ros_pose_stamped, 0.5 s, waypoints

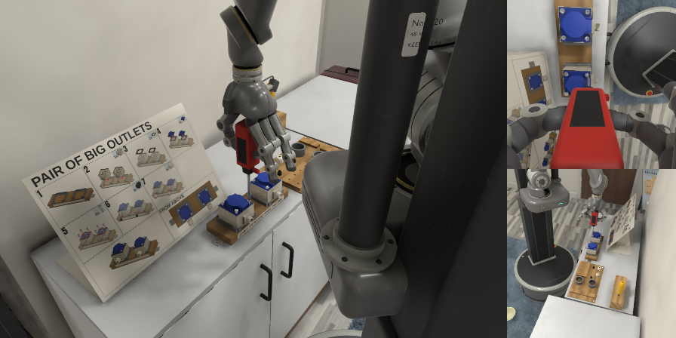R 346 279 228, -5 0 -100, -73 -68 3, 35, tips 0 -35 157, 30 95 177, 0 24 158, -30 95 176. Base. Camera -335 336 674, 81 -8 -58, -10 -99 -1
pose: {position: {x: 0.3458, y: 0.2792, z: 0.2275}, orientation: {x: 0.917, y: -0.399, z: -0.021, w: 0.009}}
gripper: {position: 0.0352}
thumb: {thumb_x: 0.0000, thumb_y: -0.0345, thumb_z: 0.1569}
index: {index_x: 0.0303, index_y: 0.0947, index_z: 0.1765}
middle: {middle_x: 0.0000, middle_y: 0.0240, middle_z: 0.1577}
ring: {ring_x: -0.0303, ring_y: 0.0948, ring_z: 0.1760}
base: {forward: 0.0000, left: 0.0000, turn_left: 0.000}

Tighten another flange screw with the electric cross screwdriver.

pose: {position: {x: 0.3461, y: 0.2792, z: 0.2190}, orientation: {x: 0.917, y: -0.399, z: -0.018, w: 0.012}}
gripper: {position: 0.0202}
thumb: {thumb_x: 0.0000, thumb_y: -0.0154, thumb_z: 0.1493}
index: {index_x: 0.0303, index_y: 0.0944, index_z: 0.1767}
middle: {middle_x: 0.0000, middle_y: -0.0053, middle_z: 0.1413}
ring: {ring_x: -0.0303, ring_y: 0.0944, ring_z: 0.1762}
base: {forward: 0.0001, left: 0.0000, turn_left: 0.000}
